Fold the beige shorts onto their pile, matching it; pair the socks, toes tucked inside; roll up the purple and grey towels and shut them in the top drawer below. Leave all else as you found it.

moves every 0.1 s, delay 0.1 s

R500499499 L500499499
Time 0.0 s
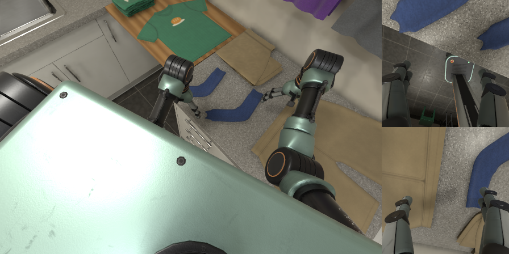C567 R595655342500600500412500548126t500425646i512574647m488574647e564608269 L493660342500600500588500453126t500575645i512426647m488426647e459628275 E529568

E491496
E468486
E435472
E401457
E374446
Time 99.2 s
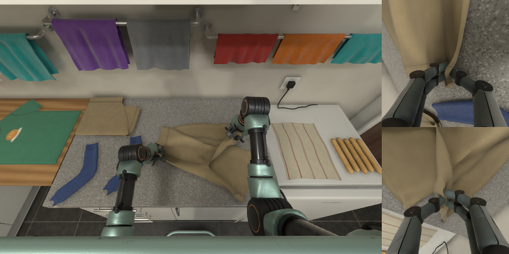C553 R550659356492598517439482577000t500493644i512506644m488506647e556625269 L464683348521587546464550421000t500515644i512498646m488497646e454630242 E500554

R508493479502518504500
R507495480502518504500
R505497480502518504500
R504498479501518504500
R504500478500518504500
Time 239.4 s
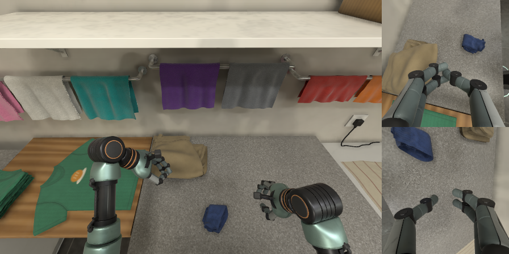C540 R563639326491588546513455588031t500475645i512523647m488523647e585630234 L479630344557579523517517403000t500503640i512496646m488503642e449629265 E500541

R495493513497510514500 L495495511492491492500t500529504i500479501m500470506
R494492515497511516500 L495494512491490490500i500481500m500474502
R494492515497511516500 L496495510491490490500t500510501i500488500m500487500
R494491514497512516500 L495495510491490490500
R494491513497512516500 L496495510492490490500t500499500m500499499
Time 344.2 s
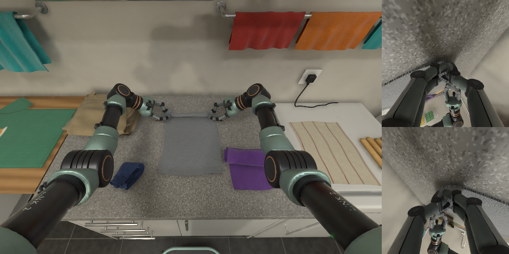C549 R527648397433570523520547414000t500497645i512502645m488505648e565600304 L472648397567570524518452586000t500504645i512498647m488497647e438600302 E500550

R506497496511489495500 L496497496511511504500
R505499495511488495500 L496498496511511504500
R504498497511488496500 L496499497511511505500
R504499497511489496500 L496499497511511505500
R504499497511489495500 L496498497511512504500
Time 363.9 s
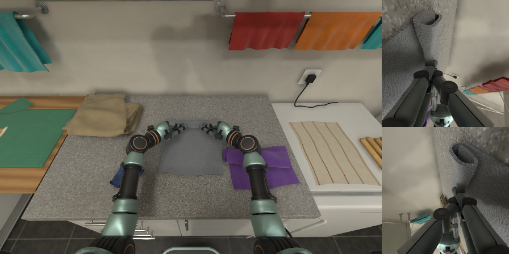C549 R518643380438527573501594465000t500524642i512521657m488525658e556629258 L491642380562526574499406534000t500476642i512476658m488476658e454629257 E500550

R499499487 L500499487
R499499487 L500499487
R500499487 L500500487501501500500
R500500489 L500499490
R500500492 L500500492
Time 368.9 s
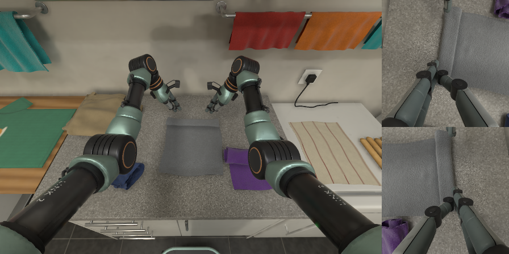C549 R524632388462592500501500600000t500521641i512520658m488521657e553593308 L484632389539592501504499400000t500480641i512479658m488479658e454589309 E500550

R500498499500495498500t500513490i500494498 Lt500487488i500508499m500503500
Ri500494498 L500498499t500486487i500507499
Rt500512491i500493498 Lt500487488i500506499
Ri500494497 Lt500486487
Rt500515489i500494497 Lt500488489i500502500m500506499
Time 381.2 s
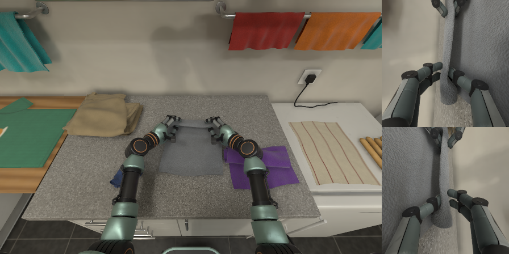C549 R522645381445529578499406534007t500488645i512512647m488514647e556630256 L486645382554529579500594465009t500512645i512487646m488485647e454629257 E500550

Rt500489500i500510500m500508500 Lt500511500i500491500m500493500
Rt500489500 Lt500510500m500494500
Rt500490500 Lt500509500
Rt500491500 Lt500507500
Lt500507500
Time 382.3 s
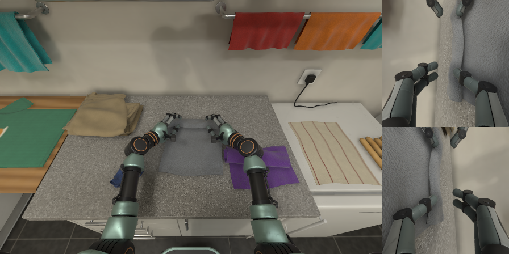C549 R522644382445529578499406535029t500475645i512522647m488522647e556630256 L486644383554529579500594465028t500524645i512478646m488478647e455629257 E500550

R508503497 L492502498
R512503498 L488502498
R516503499t500498500 L484502498t500503501
R518502499 L482502499501501500500
R519502499t500499500 L482502499t500502501
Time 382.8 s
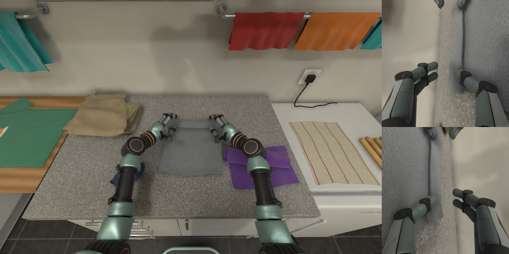C549 R528644382445529578500406535030t500475646i512522647m488522647e561630256 L481644382554529579501594465030t500525646i512478646m488478647e449629257 E500550

R518501499 L483500500t500501500
R517501499 L484499499t500499500
R517501498t500499500 L484498499
R517500498 L484498499t500498500
R513500498 L488498499
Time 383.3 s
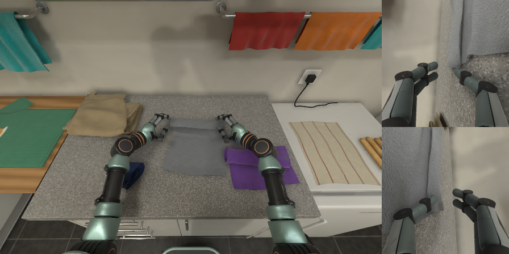C549 R536644381445530578499406535029t500476646i512522647m488522647e570630256 L472644382555528579501594466030t500525646i512478646m488478647e441630256 E500550

R509500499t500499500 L492498499t500498500
R505500499t500501500 L496499499
hold
hold
hold
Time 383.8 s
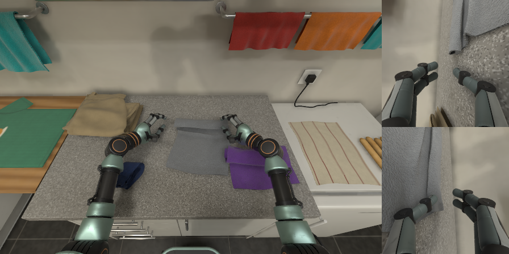C549 R539644381445529578499406535028t500477646i512522647m488522647e572629256 L469644382555528579501594466028t500523646i512478646m488478647e439629256 E500550

R500493498t500495500i500504500m500504500 L500492498t500504500i500497500m500496500
R500485497500500500500t500485500i500512500m500512500 L500484496t500512500i500488500m500488500
R500480492498500500500t500485500 L500480492498500500500
R499480486495500500500t500492500 L501480487494500500500
R498484483490500500500t500499500 L503484484489500500500
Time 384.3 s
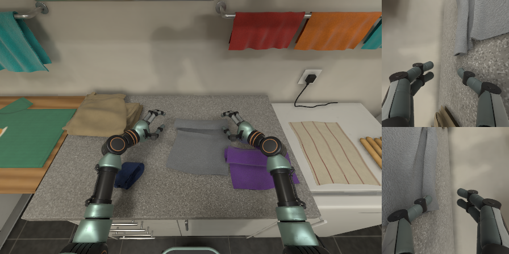C549 R539637378445532577499408538052t500463646i512533647m488533647e573629254 L469637379555531578501593462049t500534646i512467647m488467647e438630254 E500550

R496489481485500500500t500502500 L505489483485500500500
R495493479482500501500 L507494481483500500500
R493494475482500501500 L508494477482500500500
R493495471482500500500 L509494474482500501500
R492494468482499500500 L510494472482500501500
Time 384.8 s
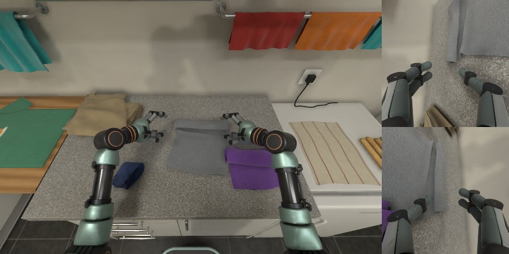C549 R537634366445553564500423564052t500465646i512534647m488534647e572630253 L473634368554553565501577437052t500535646i512466647m488466647e442630254 E500550

R491495468482499500500 L511495472482500500500
R491497470482500500500 L510497474482500500500
R492498471482500499500 L509498474482500500500
R492499472482500498500 L509500475482500501500
R492501471482500497500 L509502474483500501500
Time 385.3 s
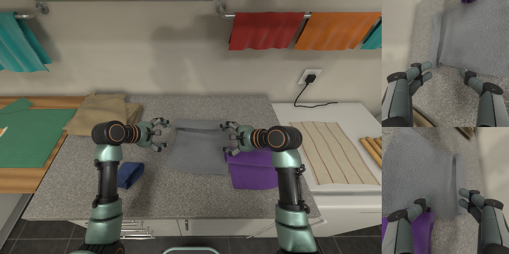C549 R533633350446572544499447585052t500465646i512534647m488534647e567630255 L478634354553571546502554416052t500535646i512466647m488466647e450629257 E500550

R492504470483501497500 L510504473483501500500
R492507469483501497500 L509507472483502498500
R492508470483501497500 L508509474483502497500
R493510474484502499500 L507511477482502497500
R495511479487502501500 L506511481483501497500
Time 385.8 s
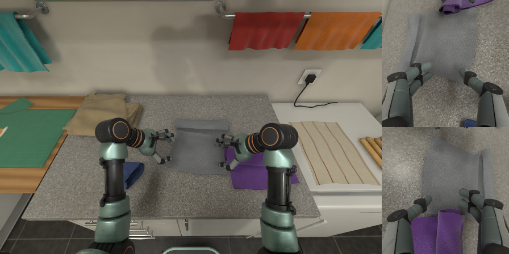C549 R529638335451584522500474597052t500465646i512534647m488534647e556630254 L483638341557580521501525403052t500535646i512466647m488466647e455628258 E500550

R498515485490502502500 L504513487486500499500
R499517489492501501500 L502516491489500500500
R499516494495500499500 L501517494
R499514497496500498500 L500515496
R499508498498500498500 L499509498500500500500
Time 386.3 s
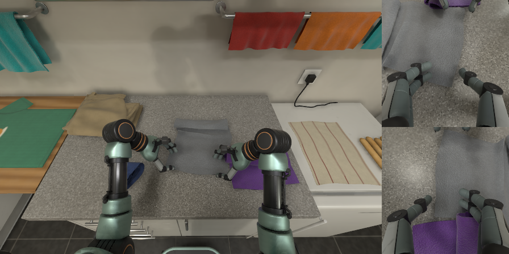C549 R528646330451586512502487599052t500465646i512534647m488534647e554630251 L484646336558581508501510400052t500535646i512466647m488466647e454629257 E500550

hold
hold
hold
hold
R500500500
R500500501
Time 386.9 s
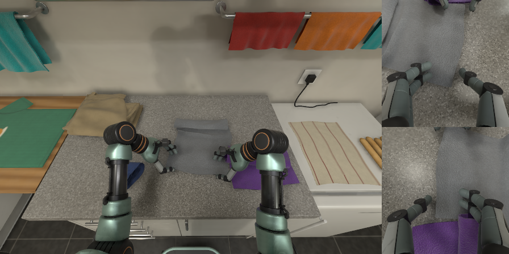C549 R528647330452587511501488599052t500465646i512534647m488534647e554630251 L484647336558581508501510400052t500535646i512466647m488466647e454629257 E500550

hold
R500499500
hold
hold
R500502499500499500500 L501502499
R499505498499499501500 L501505498
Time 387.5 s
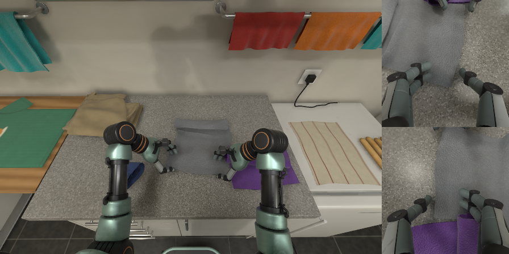C549 R528647330452587511501488599052t500465646i512534647m488534647e554630252 L484647336558581508501510400052t500535646i512466647m488466647e454629257 E500550

R499508498499499502500 L501508498501500499500
R499509498498499502500 L501509498501500498500
R499508498498499502500 L501508498501500498500
R499505499 L501505499501500498500
R500503499500499501500 L500503499
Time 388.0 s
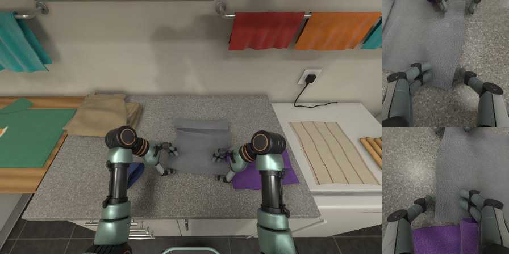C549 R528651330449586508500490600052t500465646i512534647m488534647e556630251 L485651336560580510501511401051t500535646i512466647m488466647e453629255 E500550

hold
Lt500501500
L500502500
Rt500504500i500496500m500496500 Lt500496500i500504500m500504500
R500503500500500499500t500505500i500495500m500495500 L500502501t500495500i500505500m500505500
R500503502i500495500 L500502502501500500500i500505500m500505500
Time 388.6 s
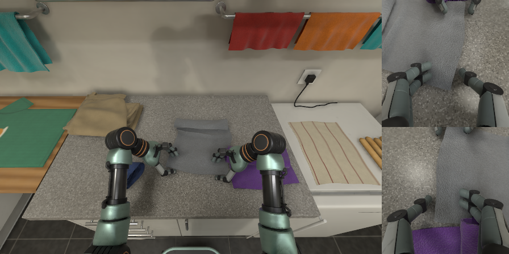C549 R528651330448585508499490600050t500466646i512532647m488534647e557630252 L485651336560579510501511401049t500534646i512468647m488467647e452629256 E500550

R500503503501500500500t500505500i500495500m500495500 L500502503502500500500t500495500i500505500m500505500
R500503503502500500500t500505500i500495500m500495500 L500502503502500501500t500495500i500505500m500505500
R500503502t500505500i500495500m500495500 L500502503502500501500t500495500i500505500m500505500
R500503503502500499500t500505500i500495500m500495500 L500502504502500500500t500495500i500505500m500505500
R500503504t500505500i500495500m500495500 L500502504502500500500t500495500i500505500m500505500
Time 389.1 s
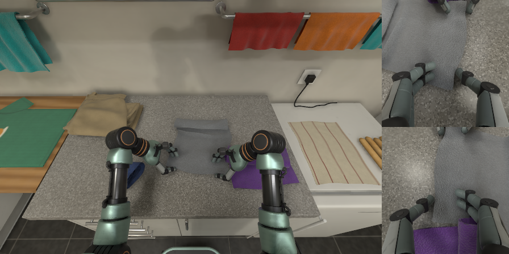C549 R528651332449585510499488599038t500471646i512524647m488527646e557630253 L485651338560579512501514401035t500527646i512476647m488474647e452629256 E500550

R500503503502500500500t500505500i500495500m500495500 L500502504503500501500t500495500i500505500m500505500
R500503503503500500500t500505500i500495500m500495500 L500502503503500501500t500495500i500505500m500505500
R500503503504500500500t500505500i500495500m500496500 L500502503504500500500t500495500i500505500m500505500
R500503503504500500500t500505500i500495500m500495500 L499502503504500500500t500495500i500505500m500505500
R500503504504500500500t500505500i500494500m500495500 L499502503504499500500t500495500i500505500m500505500
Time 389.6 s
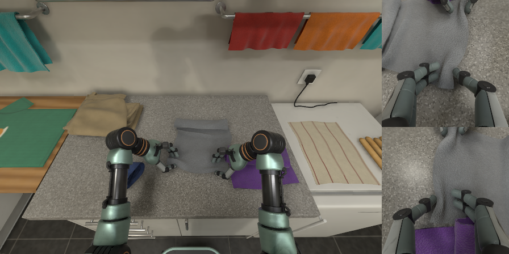C549 R528651333448585513499484599027t500476645i512518647m488521646e557630252 L485651339560578516501519402023t500521645i512482647m488480647e452630255 E500550

R500504504505500499500t500505500i500494500m500496500 L500502503504499501500t500495500i500505500m500505500
R500503503505500499500t500504500i500494500m500496500 L500502503504500501500t500495500i500505500m500505500
R500503503504500500500t500504501i500494500m500496501 L500501503t500495500i500505500m500505500
R500503503503500500500t500504501i500494500m500496501 L500501504t500495500i500505500m500505500
R500503503t500504500i500494499m500496500 L500501504t500495500i500506500m500505500
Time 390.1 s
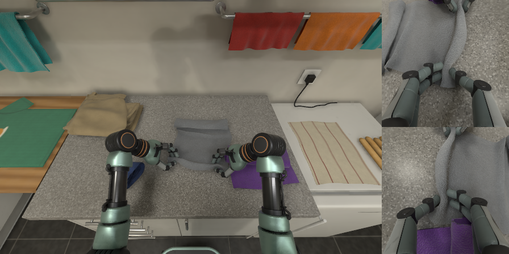C549 R528651335448583519499477597010t500484645i512508647m488514647e557631250 L485651341560578520501525403007t500513646i512490647m488488646e453630254 E500550

R500503503t500505500i500494500m500495500 Lt500495500i500506500m500504500
Rt500505500i500494500m500495500 Lt500495500i500506500m500504501
R500502500i500495500 L500501500t500494499i500507499m500504500
Rt500505500m500496500 Lt500498499m500505500
Rt500501499m500495500 Lt500491496i500507497m500505498
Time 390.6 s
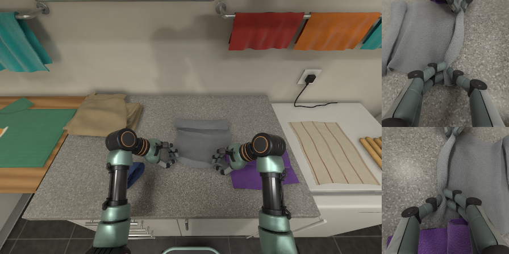C549 R528651336448583520499476597002t500487647i512504648m488509647e557631251 L485651342560578521501525403001t500512647i512495648m488492647e453630255 E500550

R500502499500500500500t500503499m500499500 L500501499t500479490i500516492m500514494
R499500498t500515494i500486494m500490496 L500499498t500469481i500523486m500522488
R499497498t500526486i500478488m500482491 L499496497t500467479i500525485m500524487
R498493497t500532480i500473483m500476487 L498493495i500522487
R497490496t500529482i500475485m500479488 L497490493t500473481i500512492
R496490495t500524487i500480489m500484492 L496490490i500512492
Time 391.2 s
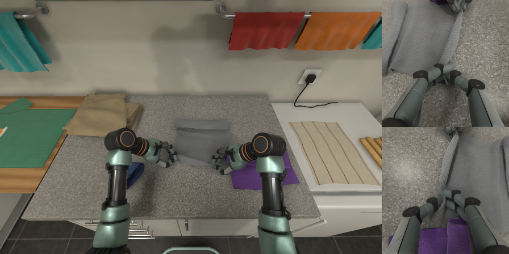C549 R527649335448583520499476597000t500489646i512502647m488507646e555630250 L484649340560578520501524403000t500505644i512508642m488492646e452630253 E500550

R496491494t500518491i500485492m500489495 L496491489t500473482
R496492494t500516493i500486493m500490496 L496492489
R496493495500500501500 L496493490
R497495496 L497495492
R498496497 L498496494
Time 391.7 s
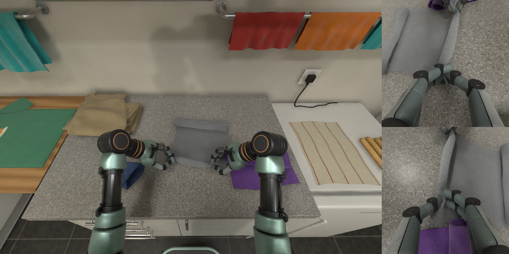C549 R525645333448583520499476597000t500489646i512503648m488508646e552630249 L482645336560578520501524403000t500505644i512507642m488492646e451630250 E500550

R499498498500500501500 L499498496
R499499498
hold
L500499499
R500499500 L500498499
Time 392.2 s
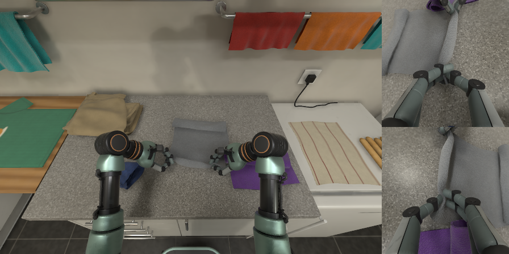C549 R525644332447582520499476597000t500489646i512503648m488508646e552630249 L482644334560578520501524403000t500505644i512507642m488492646e450630250 E500550

R500494501501500500500 L500494501501500500500
R501489503502500500500 L500489504502500500500
R501483505504500500500 L501483507504500500500
R501479508505500500500 L501479510505500500500
R501478510505500500500 L501478512505500501500
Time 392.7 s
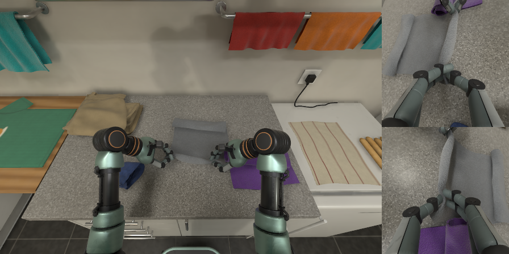C549 R525638335447581524499472596000t500489646i512503648m488508646e552630252 L482638338560577524501529404000t500505644i512507642m488492646e451630253 E500550

R501478511505500500500 L501477513505499501500
R501479512505500499500 L501479513505499500500
R501479513505500499500 L501480514505500500500
R501480514505500499500 L501480515505500500500
R501481515505500500500 L501480516505500500500
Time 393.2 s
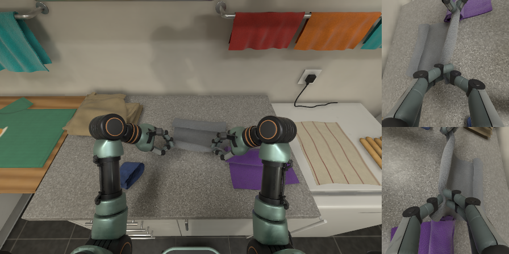C549 R525628342448580531499463593000t500489646i512503648m488508646e552628260 L482628345559575531501537407000t500505644i512507642m488492646e453628261 E500550

R501481517504500499500 L501481517504500500500
R501482518504501499500 L501482518504500500500
R500483519504501499500 L501483519504500500500
R501484519504501499500 L501484519504500500500
R501485520504500499500 L501485519504500500500
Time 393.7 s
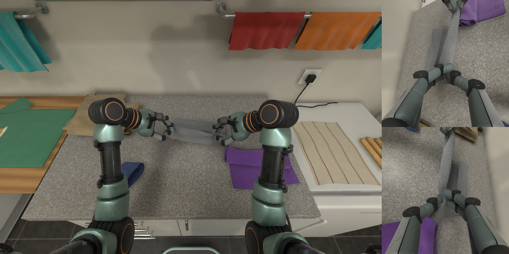C549 R526619352449578537499457590000t500489646i512503648m488508647e552625270 L483619355559573536501544410000t500505644i512507642m488492646e453624271 E500550

R501487520504500499500 L501487520504500500500
R501489522504500500500 L501489522503500500500
R501491522504500500500 L501491522503499500500
R502493523503500500500 L501492523503499500500
R502493523503500500500 L501492523504500500500
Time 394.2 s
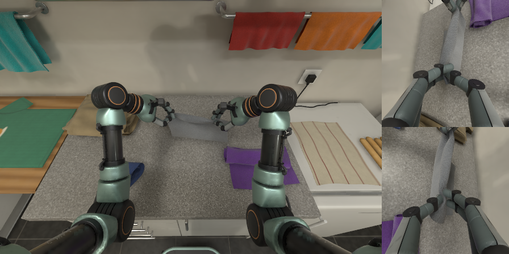C549 R526614364450576541498452588000t500489646i512503648m488508647e554621279 L483614367558571540502548413000t500505644i512507642m488492646e452620280 E500550

R501494523503501500500 L501494523
R501495523503501500500 L501495523503500500500
R501496524503500500500 L501496524503500500500
R501497524504500500500 L501498524504499500500
R502501523504500500500 L501500524504499500500
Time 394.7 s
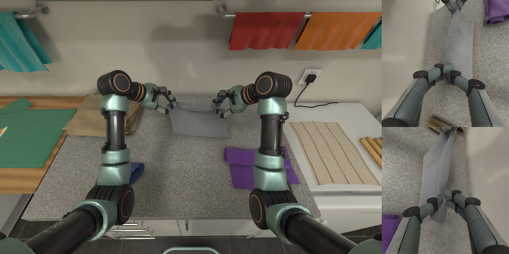C549 R527612377450574545499447585000t500489646i512503648m488508647e556617287 L484612380558569543501553415000t500505644i512507642m488492646e451615288 E500550

R502504523504500500500 L501503523504500500500
R502506522505500500500 L501506522505500500500
R501509522505500500500 L501509521505500500500
R501511521505500500500 L501511521505499500500
R502511520504501500500t500517492i500484492m500488494 L501511520504499500500
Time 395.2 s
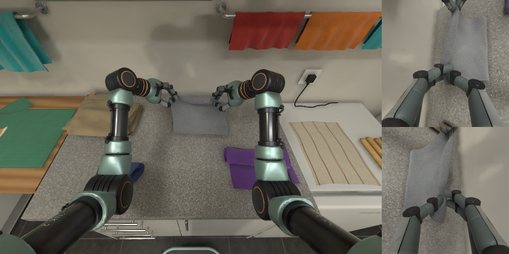C549 R527616390449570550498441581000t500489646i512503648m488508647e558614290 L484616393558565549501559419000t500505644i512507642m488492646e450611292 E500550

R502513519505501500500t500515493i500485493m500489495 L501513519505500500500
R502514518506500500500 L501513519506500500500
R501515517506500500500 L501516518506500500500
R501516516505500500500 L501516516505499500500
R501518515505500500500 L501518514505499500500
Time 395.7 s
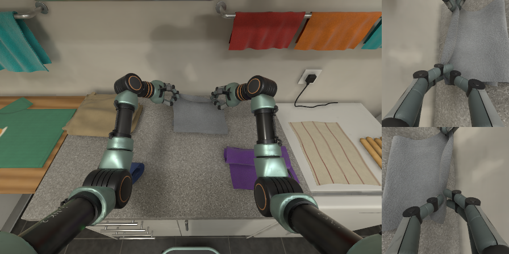C549 R528624400449566556499434576000t500489646i512504648m488508647e559613292 L485624403558561554501566425000t500505644i512507642m488492646e449609295 E500550

R501518513506500500500 L501518513506500500500
R501515509505500500500 L500515510505500500500
R500511505503501500500 L499510506
R500505502 L499505501
R500501500501500500500 L500501499501500501500
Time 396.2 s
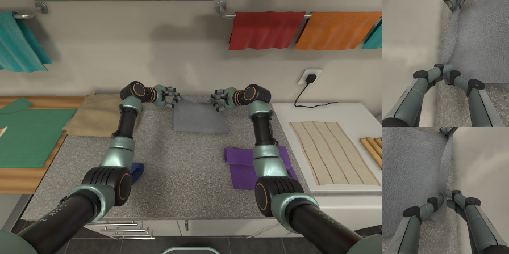C549 R528632405450562560499430571000t500489646i512504648m488508647e559613291 L485631408558557558501570429000t500505644i512507642m488492646e449608295 E500550

hold
hold
hold
hold
hold
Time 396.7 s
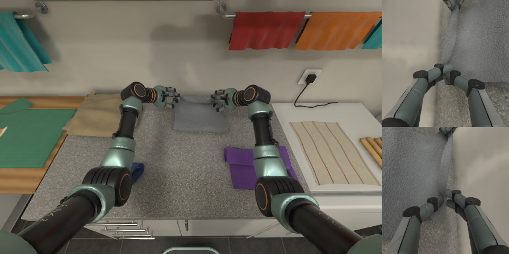C549 R528632405449561561499429571000t500489646i512504648m488508647e560613291 L485631408558557558501571429000t500505644i512507642m488492646e449609295 E500550

hold
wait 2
R500502500501500500500 L500502500501500500500
R500506501502500500500 L500506502502500500500
R500511503504500500500 L500511503504500500500
R500514504504500500500 L500513504505500500500
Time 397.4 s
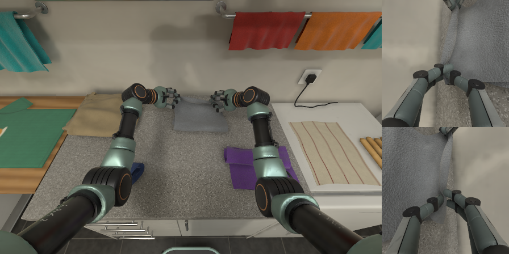C549 R528634406449560562499427569000t500489646i512504648m488508647e560614291 L485634410558556559501573431000t500505644i512507642m488492646e449609295 E500550

R501515504504500500500 L500515504504500500500
R501514503504500500500 L500515504503500500500
R501515503 L500515503503500500500
R500515502 L500514502
R500511502501500500500t500515493 L500511502
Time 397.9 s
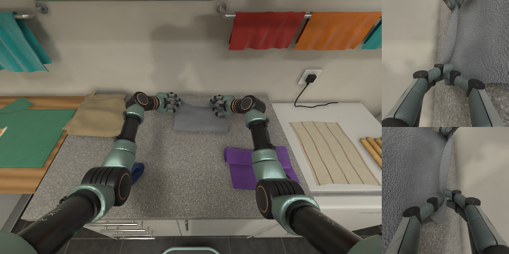C549 R529643409449557565499424565000t500489646i512504648m488508647e560614291 L485643412558552562501576435000t500505644i512507642m488492646e449608296 E500550

R500507501 L500507501
R501503500
hold
R500499498
hold
hold
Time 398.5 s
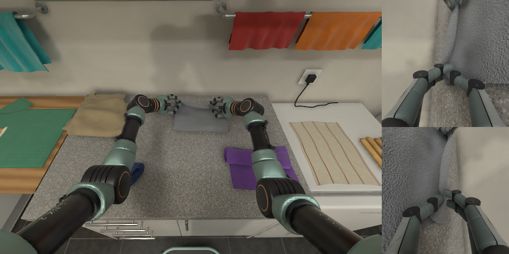C549 R529645409449556565499424565000t500489646i512504648m488508647e560614291 L485645413558552562501576435000t500505644i512507642m488492646e449608296 E500550

L500499499
R500498499t500510495i500490495m500494497 L500498499t500479486i500506495m500519490
R500496500t500491500i500513500m500513501 L500496500t500504499i500482505m500495499
R500494501t500468501i500535500m500532501 L500495501t500532503i500454506m500468501
R500493502t500465502i500540500m500538501 L500494502t500547502i500449506m500461501
R500493502t500469499i500531499m500531499 L500493502t500544501m500462499
R500492501i500520497 L500491501t500522498i500477498m500481498
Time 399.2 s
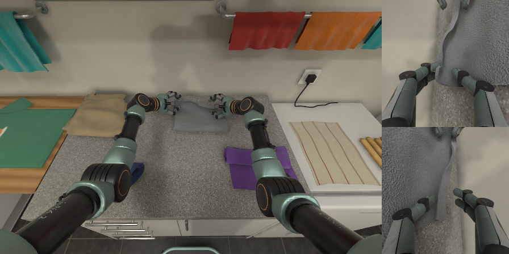C549 R529643410449556565499424565061t500460647i512536649m488539648e560613292 L485643414558552562501576435058t500539647i512466649m488462648e449606298 E500550

R500491499i500511498 L500490499t500507499m500493499
R500489498t500495499i500506499 L500488497
R500486496t500498500 L500487495
R500483493t500500501 L500484493
R499486491498500499500t500501500 L501486491499500500500
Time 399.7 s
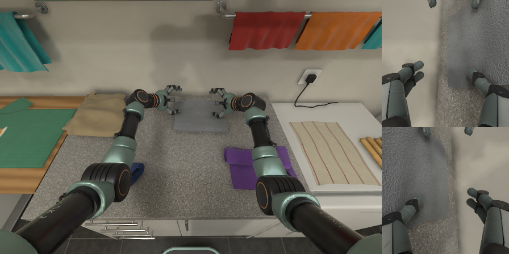C549 R529638410449556565499424565086t500448645i512550647m488550647e560613291 L485638413558552562501576435085t500552646i512450646m488449646e449607296 E500550

R500491491495500499500t500501500 L503491490495500500500
R500495490491501499500 L505495489490500500500
R501497487487501499500 L506496487486499501500
R501496485484501498500 L506496484484499501500
R502496484483501497500 L507496483483499501500
